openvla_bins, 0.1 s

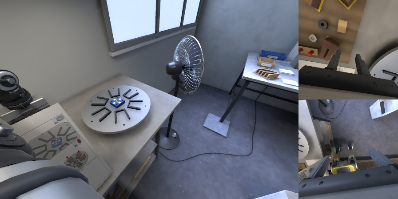R 289 -42 149, 0 76 65, 88 31 -36, 110. L -426 104 448, 0 75 66, 61 -52 60, 42. Base. Head 28 41. Camera 1351, 0 -76 -65

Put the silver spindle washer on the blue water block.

128 128 128 128 128 128 255 114 142 117 128 128 128 94 128 128 128 128 128
